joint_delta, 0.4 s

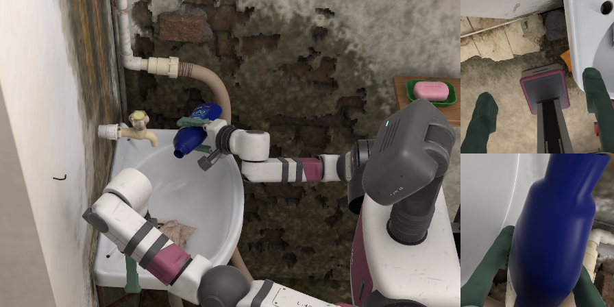R joints -7 42 107 -13 -50 -24, 463 -526 920, 78 -51 -36, 26 -27 93, 48. L joints 88 -5 32 -164 113 -150, 530 -59 1018, 0 0 -100, 0 -100 0, 100. Torso joints 722. Camera 353 801 2209, 0 -70 -71, -100 -3 3

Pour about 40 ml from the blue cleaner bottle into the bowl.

R512495492499499456494 L496500509499505501500
